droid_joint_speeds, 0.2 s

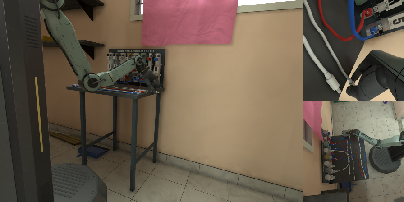R joints 35 20 100 -5 -74 -39, 590 -394 725, -7 -51 -86, 99 -13 0, 0, tips 19 42 149, 22 68 150, 8 52 80, -13 49 72. Torso joints 449. Base. Camera -565 -648 887, 95 23 -20, 24 -97 5

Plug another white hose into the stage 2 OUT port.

[-0.01, 0.00, 0.01, -0.01, -0.01, 0.01, 1.00, -0.010, -0.076, 0.020, -0.014, 0.074, 0.024, 0.000, 0.000, 0.008, 0.000, -0.006, 0.010, 0.000, 0.000, 0.000, 0.00]
